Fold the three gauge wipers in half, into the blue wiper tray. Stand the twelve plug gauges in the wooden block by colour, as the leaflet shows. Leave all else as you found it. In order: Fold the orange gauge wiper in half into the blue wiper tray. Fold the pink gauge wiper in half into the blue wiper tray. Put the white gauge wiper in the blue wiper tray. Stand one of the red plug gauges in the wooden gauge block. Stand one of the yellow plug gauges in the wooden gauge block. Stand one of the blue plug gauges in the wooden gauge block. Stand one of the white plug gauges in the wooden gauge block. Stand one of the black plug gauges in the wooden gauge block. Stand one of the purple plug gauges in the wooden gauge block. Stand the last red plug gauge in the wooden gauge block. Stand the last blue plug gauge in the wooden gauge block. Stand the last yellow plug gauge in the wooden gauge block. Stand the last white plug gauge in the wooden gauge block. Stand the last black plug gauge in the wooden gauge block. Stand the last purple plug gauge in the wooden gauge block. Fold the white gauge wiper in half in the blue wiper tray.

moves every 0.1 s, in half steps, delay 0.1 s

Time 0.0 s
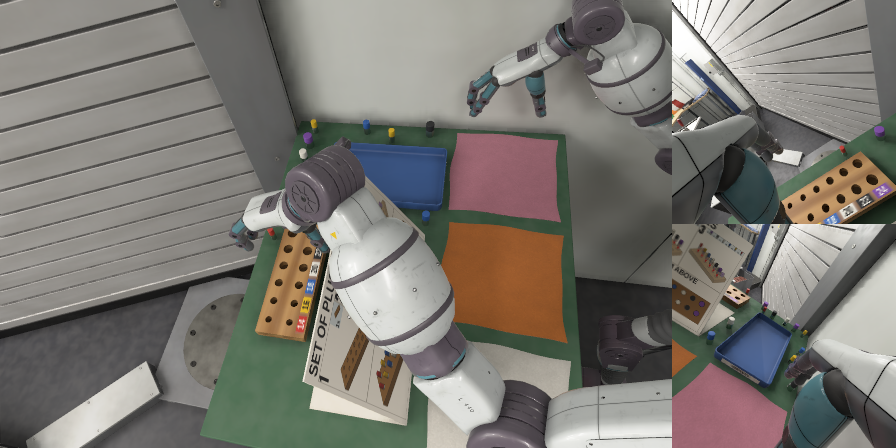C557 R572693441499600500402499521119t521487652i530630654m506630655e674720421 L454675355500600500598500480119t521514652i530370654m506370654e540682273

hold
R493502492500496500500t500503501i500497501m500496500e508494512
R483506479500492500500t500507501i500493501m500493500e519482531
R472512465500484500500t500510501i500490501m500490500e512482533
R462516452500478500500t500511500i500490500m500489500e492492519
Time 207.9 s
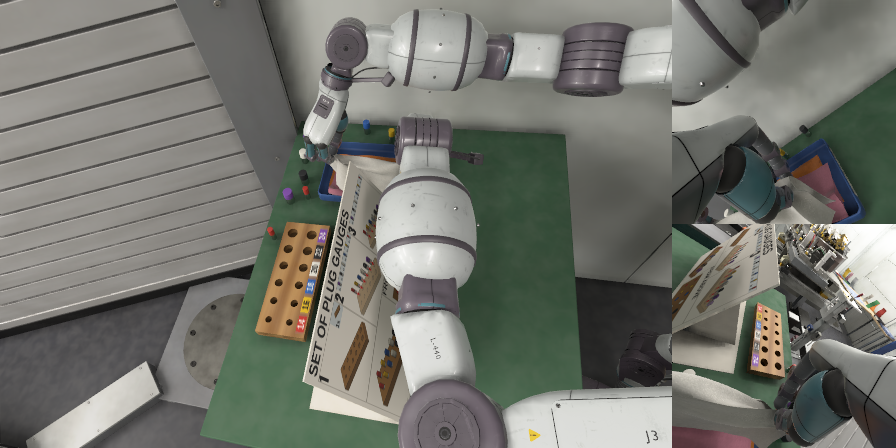C557 R471696424493598516438508422000t522550651i530568654m506566653e597648420 L517696413485598510491509401000t521451651i530432653m506433653e517644268

R496504499500494500500 L498506509
hold
hold
hold
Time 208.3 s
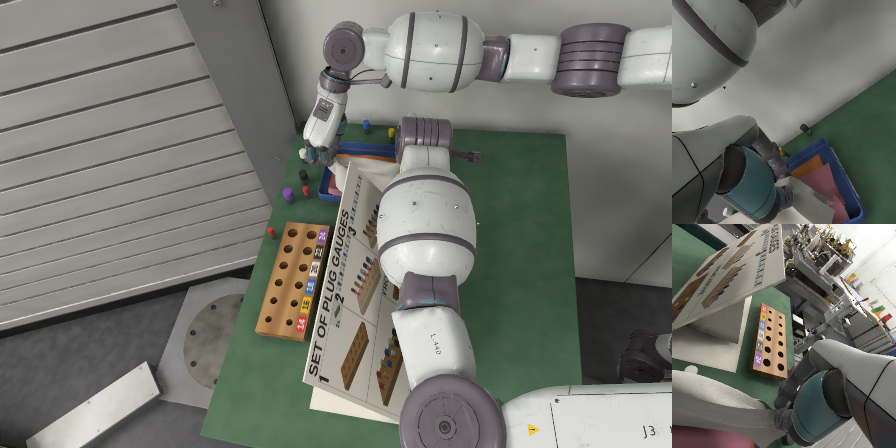C557 R470697424492598515441508419000t522550651i530568654m506566653e595647419 L517697414485598510493509401000t521451651i530432653m506433653e517645269

hold
hold
hold
L498500499
hold
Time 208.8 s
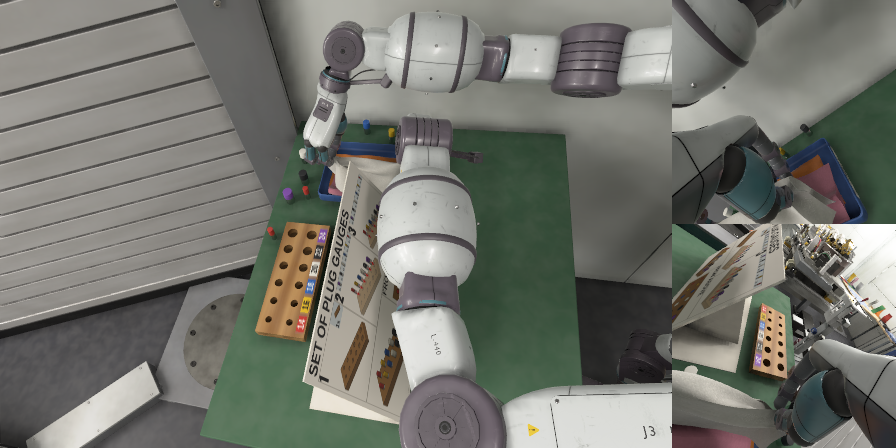C557 R470697424492598515441508419000t522550651i530568654m506566653e595647419 L517697414485598510493509401000t521451651i530432653m506433653e517645269

hold
hold
hold
hold
hold
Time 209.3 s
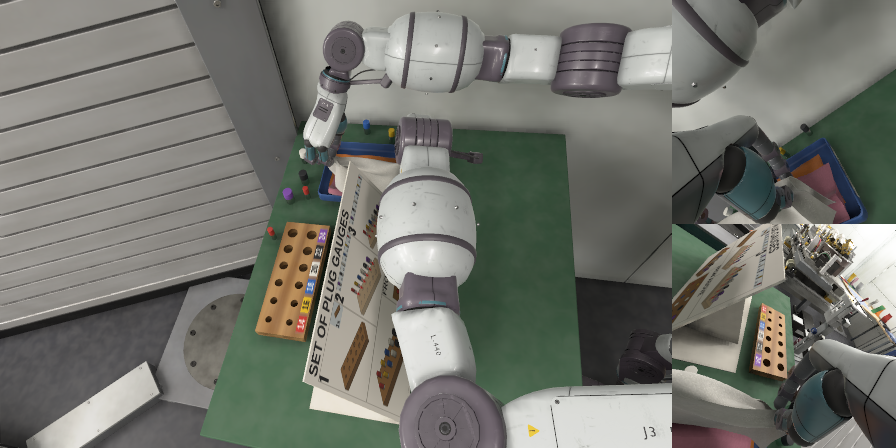C557 R470697424492598516441508419000t522550651i530568654m506566653e595647419 L517697414485598510493509401000t521451651i530432653m506433653e517645269

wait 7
R503498510503502500500 L501498508503500500500
R504496521506502499500 L505496519506500499500
R507496533508502499500 L509496530508500499500
R509494540511504499500 L512496540511500499500
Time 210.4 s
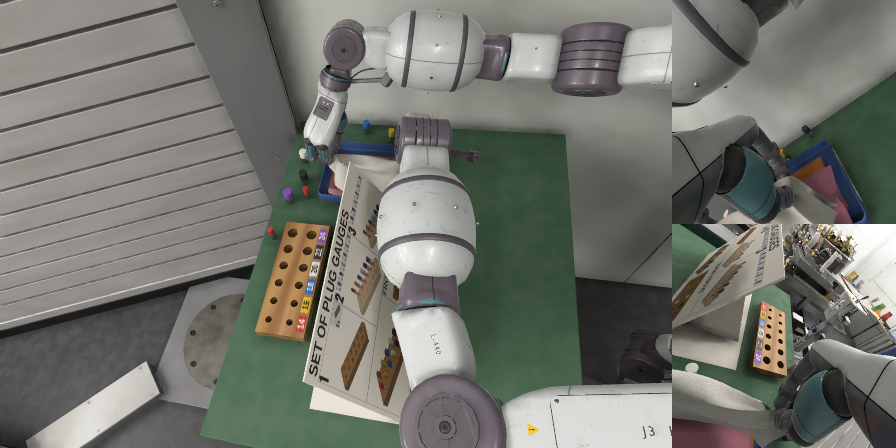C557 R471697426492598518441510420000t522550651i530568654m506566653e596647420 L517697416485598512493511401000t521451651i530432653m506433653e517646270

R511496547511506499500 L511496547515498497500
R511494550512506497500 L511496550515498497500
R512496553514506498500 L513498551517500498500
R510498552514506498500 L513500551517500498500
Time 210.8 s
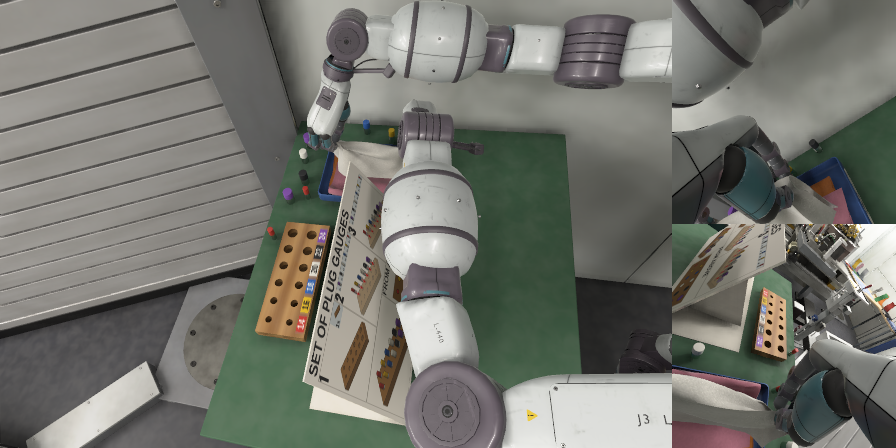C557 R473696437495596527438518424000t522550651i530568654m506566653e598644424 L520696427487597522494521402000t521451651i530432653m506433653e520651276

R512504553513508500500 L510504552518500497500
R512506553513508500500 L510508552518500497500
R511514550513508500500 L511516550518500497500
R509520543513508500500 L511522544517500498500e518526522
